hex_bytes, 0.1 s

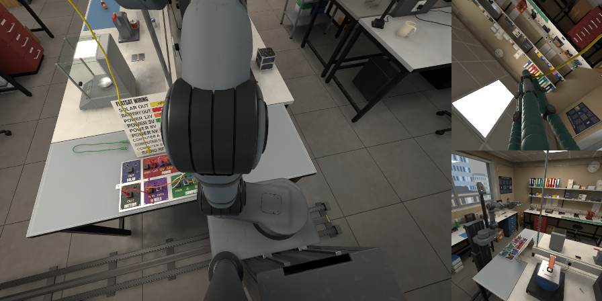R -296 112 382, -98 6 17, 5 100 -2, 15. Base. Camera 1709, 0 89 46, 100 0 0

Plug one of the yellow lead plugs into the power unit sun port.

800800800800800800EC6802837800
